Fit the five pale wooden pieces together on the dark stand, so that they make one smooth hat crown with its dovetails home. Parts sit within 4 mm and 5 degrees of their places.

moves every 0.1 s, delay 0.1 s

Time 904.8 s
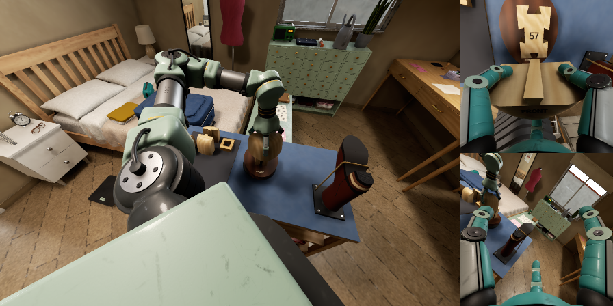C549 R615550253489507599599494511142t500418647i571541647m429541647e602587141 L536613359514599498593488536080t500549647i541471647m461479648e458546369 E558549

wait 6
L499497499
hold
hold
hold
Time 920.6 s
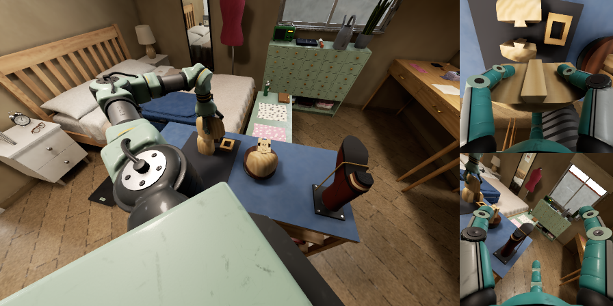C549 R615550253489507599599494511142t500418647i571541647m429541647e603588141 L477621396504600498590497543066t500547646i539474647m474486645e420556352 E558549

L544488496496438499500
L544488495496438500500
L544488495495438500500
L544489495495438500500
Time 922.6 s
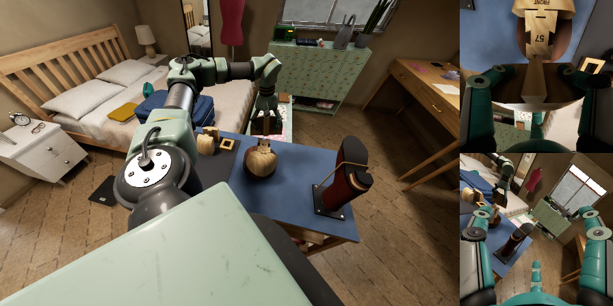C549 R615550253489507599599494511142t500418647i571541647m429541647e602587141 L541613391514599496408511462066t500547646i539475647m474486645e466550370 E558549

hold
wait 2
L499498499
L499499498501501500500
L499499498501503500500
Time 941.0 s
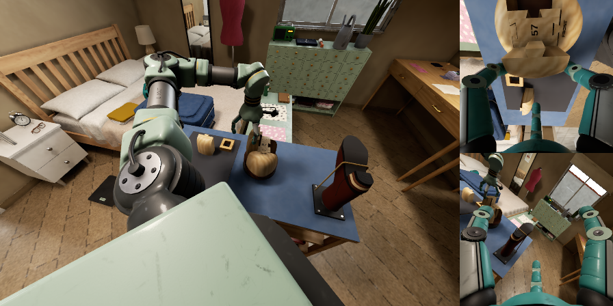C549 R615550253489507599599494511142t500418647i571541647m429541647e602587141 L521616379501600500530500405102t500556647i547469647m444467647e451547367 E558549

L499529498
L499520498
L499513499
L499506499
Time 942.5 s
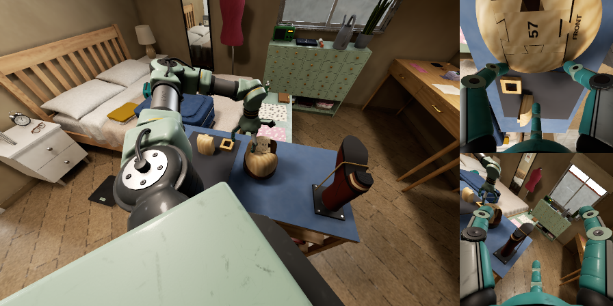C549 R615550253489507599599494511142t500418647i571541647m429541647e602587141 L521627378501600500530500405105t500558647i548468647m443467647e453550368 E558549

L499483499t500505500i506499500m502501500
L499488499i504500500m503502500
Li502501500
Lt500501500
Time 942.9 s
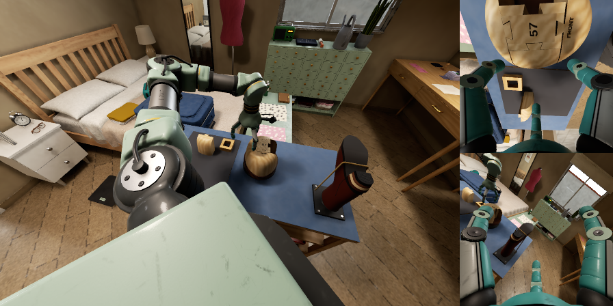C549 R615550253489507599599494511142t500418647i571541647m429541647e602587141 L521622378501600500530500405114t500564647i555467647m442466647e452549368 E558549

hold
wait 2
L491500501505494499500
L480501504511486497500
L465503507517476493500
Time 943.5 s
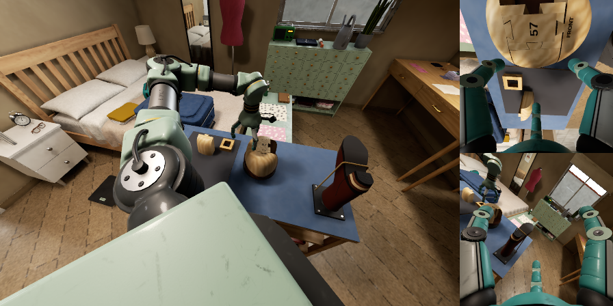C549 R615550253489507599599494511142t500418647i571541647m429541647e602587141 L520621379501600501532501405114t500565647i556468647m443467647e451549367 E558549

L453505509521468489500
L442506512521459487500
L434507515517454486500e439516465
L430507518508451487500e444517463
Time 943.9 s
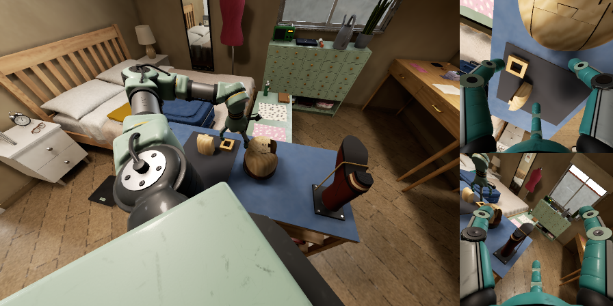C549 R615550253489507599599494511142t500418647i571541647m429541647e602587141 L506623383507597525564515425114t500565647i556468647m443467647e432554360 E558549

L430507519498450488500e454516465
L433507519486451491500e467515472
L437508519478454493500
L446511516475461495500
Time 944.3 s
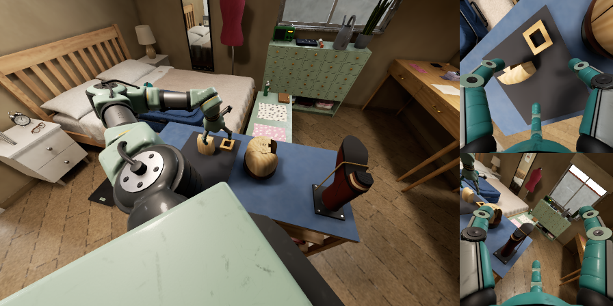C549 R615550253489507599599494511142t500418647i571541647m429541647e603587141 L481626390503595530597505476114t500565647i556468647m443467647e415559348 E558549

L456514513477468498500
L472517508484480499500
L486518504491490500500
L495515500
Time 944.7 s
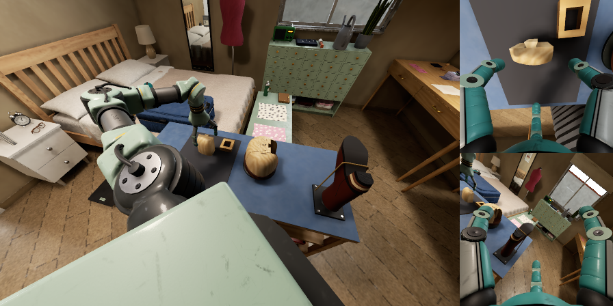C549 R615550253489507599599494511142t500418647i571541647m429541647e603588141 L465632395500600502599499517114t500565647i556468647m443467647e413561346 E558549

L499510499
hold
hold
hold
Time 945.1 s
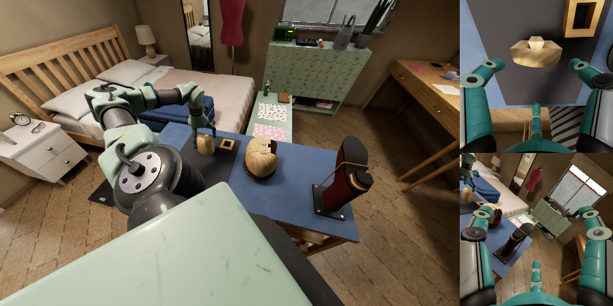C549 R615550253489507599599494511142t500418647i571541647m429541647e603588141 L464637395500600499598500520114t500565647i556468647m443467647e414560348 E558549

L499503499
L499508498e502505501
L499513498
L500515499
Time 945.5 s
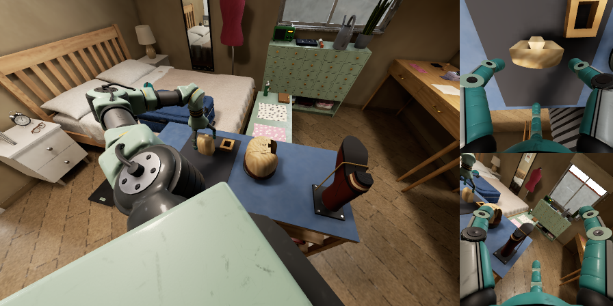C549 R615550253489507599599494511142t500418647i571541647m429541647e603588141 L463639395500600499598500520114t500565647i556468647m443467647e415561348 E558549

L500514499
L500512499
L499509499e504496504
L499507499e504495504
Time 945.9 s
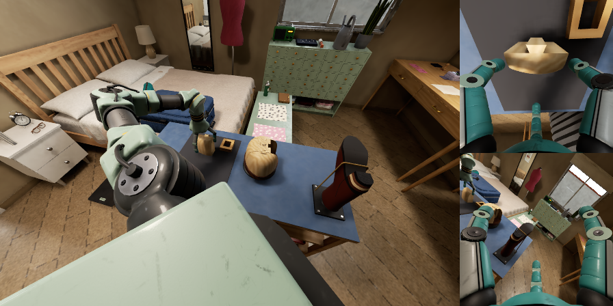C549 R615550253489507599599494511142t500418647i571541647m429541647e603588141 L464644395500600499598500520114t500565647i556468647m443467647e416562349 E558549

L500504498e504496504
hold
hold
hold
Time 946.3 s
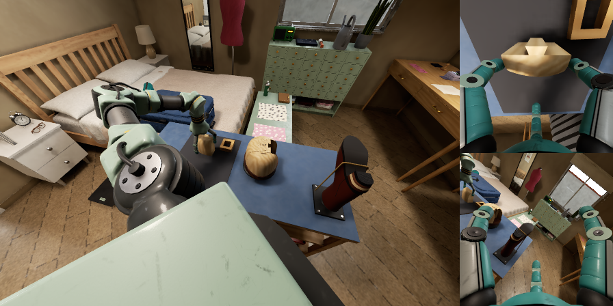C549 R615550253489507599599494511142t500418647i571541647m429541647e603588141 L464646395500600499598500519114t500565647i556468647m443467647e417561350 E558549

L499498499t500490500i491505500
Lt500487500i489507500
Lt500489500i489506500
Lt500491499i491505499
Lt500486498i488509499
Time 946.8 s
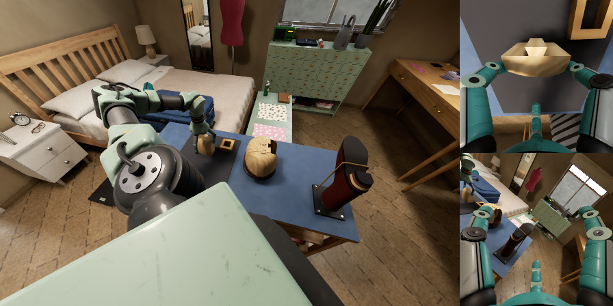C549 R615550253489507599599494511142t500418647i571541647m429541647e603588141 L463646395500600499598500519104t500557647i549470647m443467647e417560349 E558549

Lt500484498i489509499
Lt500480497
Lt500478496
Lt500477496
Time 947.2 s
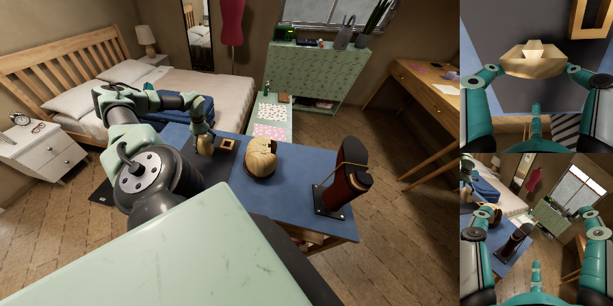C549 R615550253489507599599494511142t500418647i571541647m429541647e603587141 L463646395500600499598500520101t500551646i548466646m443467647e417560349 E558549

hold
hold
L500486499
L501472498
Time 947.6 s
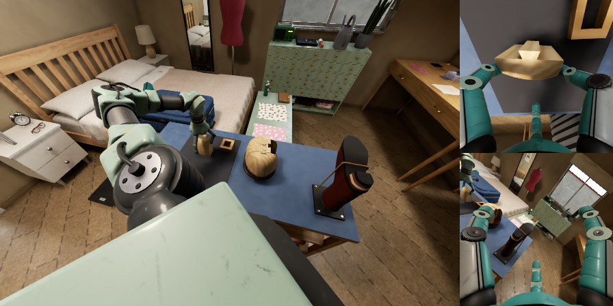C549 R615550253489507599599494511142t500418647i571541647m429541647e603587141 L463646395500600499598500520100t500545645i551462646m443467647e417560349 E558549

L506455497501497500500
L514445495501493500500
L530446491502485500500
L546453488502477500500
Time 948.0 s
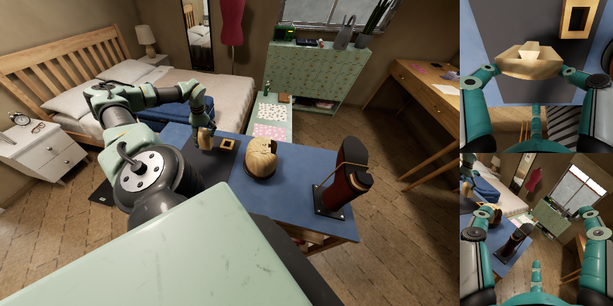C549 R615550253489507599599494511142t500418647i571541647m429541647e603588141 L467631394500600500597500525100t500545645i551462645m443467647e415559348 E558549

L558460485502471499500
L562464484502468499500
L562465484502468499500
L561465483502468498500
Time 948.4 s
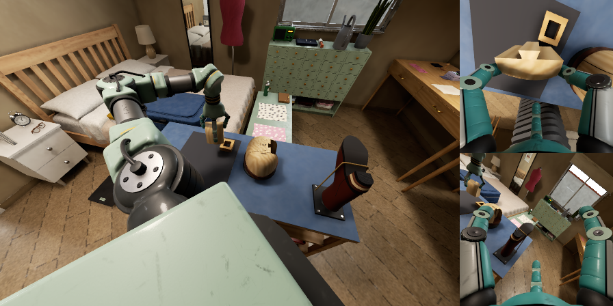C549 R615550253489507599599494511142t500418647i571541647m429541647e603588141 L486617389500600503583498556100t500545645i551462645m443467647e422556354 E558549

L561464483502468498500
L561464482502468498500
L562466483502467497500e554477521
L564469483502466497500
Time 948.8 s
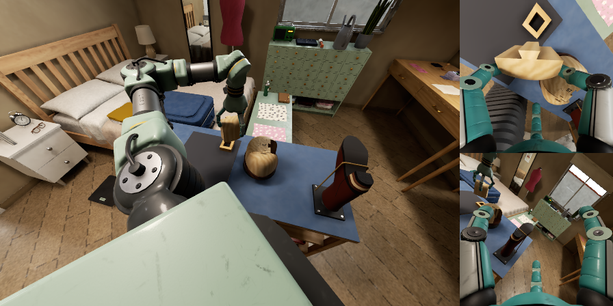C549 R615550253489507599599494511142t500418647i571541647m429541647e603587141 L508606384501600506555495584100t500545645i551462645m443467647e437550363 E558549

L565474483503466497500
L566479482502465497500
L567486481502465496500
L567491481502465495500
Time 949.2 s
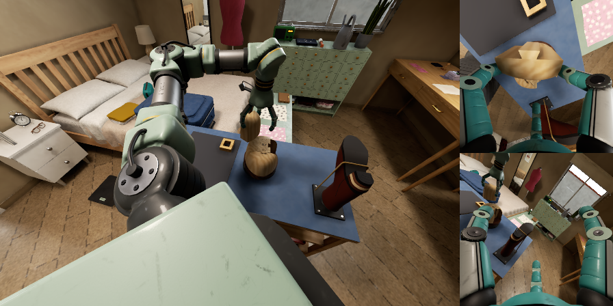C549 R615550253489507599599494511142t500418647i571541647m429541647e602587141 L532597378501600509515491598100t500545645i551462645m443467647e457542368 E558549

L564495482502467495500
L556498484502470496500
L541503488502477497500
L526508492501485498500
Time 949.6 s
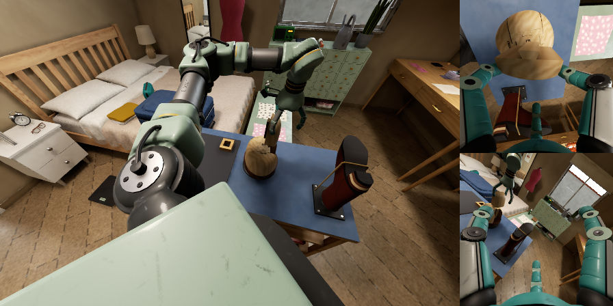C549 R615550253489507599599494511142t500418647i571541647m429541647e602587141 L553596373502599512476489596100t500545645i551462645m443467647e479540370 E558549

L513511496501493498500
L504512498
L500510499
L499507499
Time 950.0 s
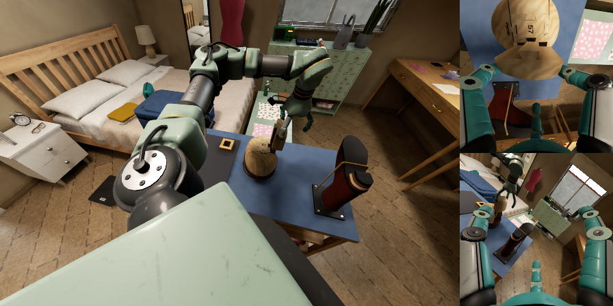C549 R615550253489507599599494511142t500418647i571541647m429541647e602587141 L559601371502599513467488594100t500545645i551462645m443467647e486542369 E558549

hold
L499500499
hold
hold
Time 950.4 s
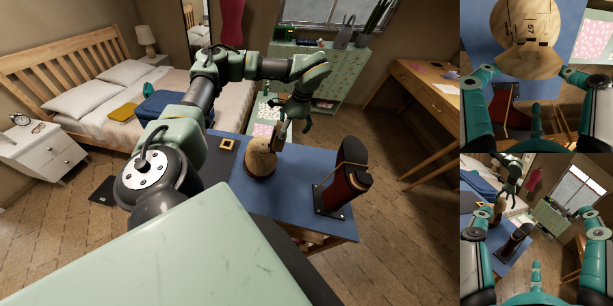C549 R615550253489507599599494511142t500418647i571541647m429541647e602587141 L559602371503599513467488594100t500545645i551462645m443467647e486544369 E558549

hold
hold
hold
L498499500
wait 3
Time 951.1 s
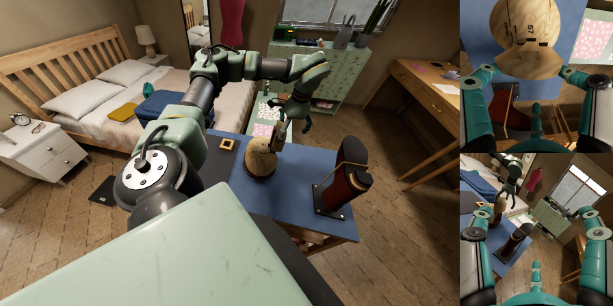C549 R615550253489507599599494511142t500418647i571541647m429541647e602587141 L558603371503599513467489594100t500545645i551462645m443467647e486544369 E558549

L499498499500499500500
hold
L499498500500498501500
L499499500500497501500
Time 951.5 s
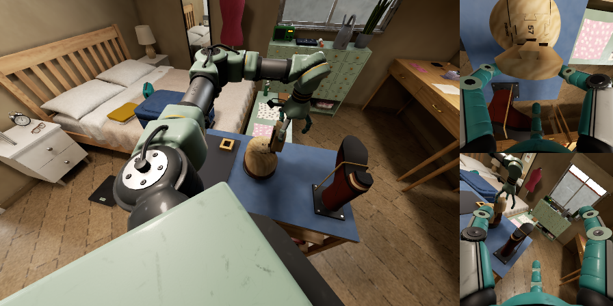C549 R615550253489507599599494511142t500418647i571541647m429541647e602587141 L558603371503599513466489593100t500545645i551462645m443467647e486544369 E558549

L499500501500497501500
L498500500500497501500
L498500500500498501500
L499500500
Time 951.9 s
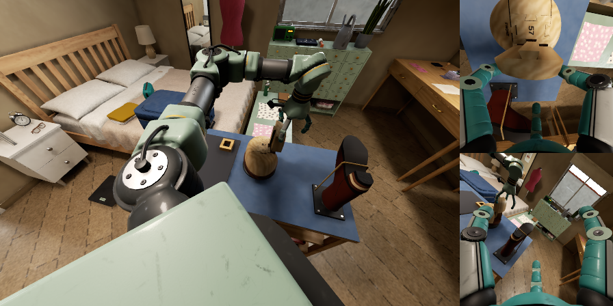C549 R615550253489507599599494511142t500418647i571541647m429541647e602587141 L558603372501599513463488592100t500545645i551462645m443467647e487544369 E558549

L499501500
L499502499
L499503499
L498503498
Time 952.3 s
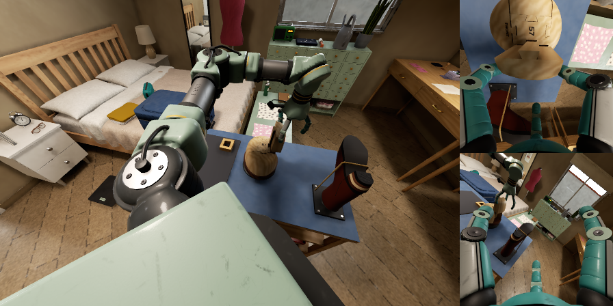C549 R615550253489507599599494511142t500418647i571541647m429541647e602587141 L558604372500599513462488592100t500545645i551462645m443467647e487544369 E558549

L498502498
L498501498
L498501499499500500500
L498502500497500501500
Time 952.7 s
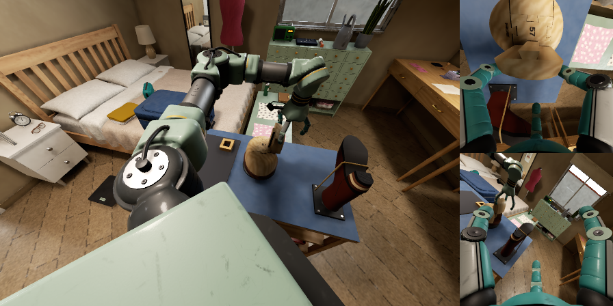C549 R615550253489507599599494511142t500418647i571541647m429541647e602587141 L558606372500599513462488592100t500545645i551462645m443467647e487545369 E558549

L498503502495500501500
L499503504494500501500
L500502505494500501500
L500502505494500501500
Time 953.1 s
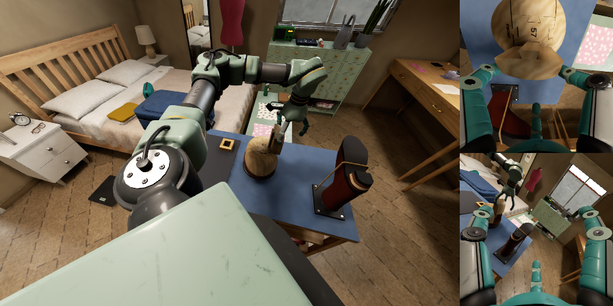C549 R615550253489507599599494511142t500418647i571541647m429541647e602587141 L558607372500600508462492592100t500545645i551462645m443467647e487546369 E558549

L500503504495500501500
L500503504495500501500
L499502503
hold
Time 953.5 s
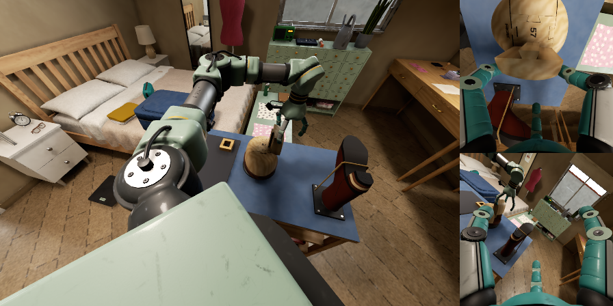C549 R615550253489507599599494511142t500418647i571541647m429541647e602587141 L558609374498600501462498593100t500545645i551462645m443467647e488547369 E558549

hold
hold
L499507499
L500516499500500501500
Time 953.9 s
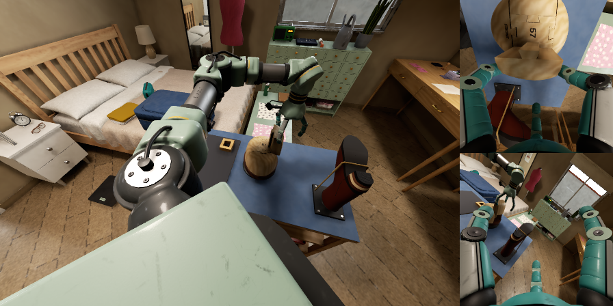C549 R615550253489507599599494511142t500418647i571541647m429541647e602587141 L558610375498600500462500593100t500545645i551462645m443467647e488548369 E558549

L500528499
L500534499
L499534499500500501500
L499529499
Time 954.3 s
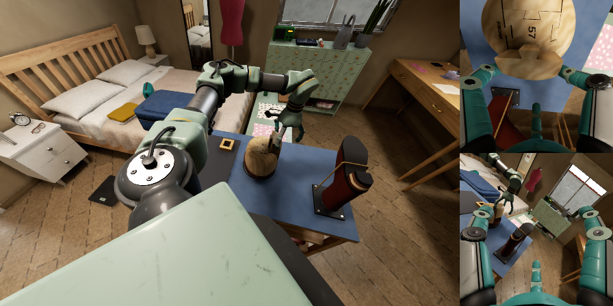C549 R615550253489507599599494511142t500418647i571541647m429541647e602587141 L558620375497600500462499593100t500545645i551462645m443467647e490552369 E558549

L499520499
L499513499
L499506499
hold
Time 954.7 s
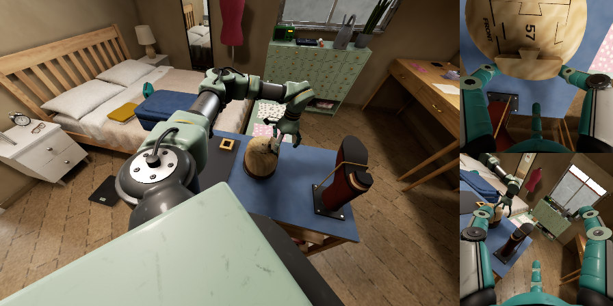C549 R615550253489507599599494511142t500418647i571541647m429541647e602587141 L558628375496600500462499593100t500545645i551462645m443467647e490557369 E558549

hold
L499499499t500506501i488511501
Lt500502501i496504501
Lt500499500i501499500m499500500
L498497500t500498499i504498500m498499500
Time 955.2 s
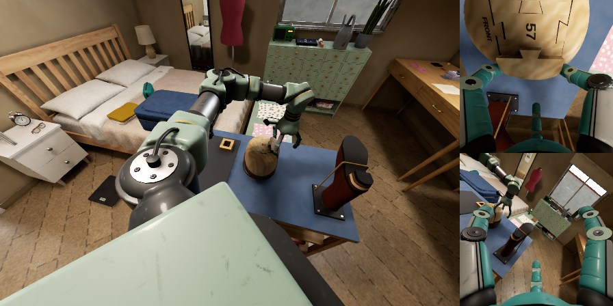C549 R615550253489507599599494511142t500418647i571541647m429541647e602587141 L559628374497600499462499593102t500549646i549463646m443467647e491558369 E558549

L498491500t500499499i505498499m496498500
L498484499t500504500i505498500m495497500
L499481499t500517501i507500500m494496500
L499482499i505503501m497498500
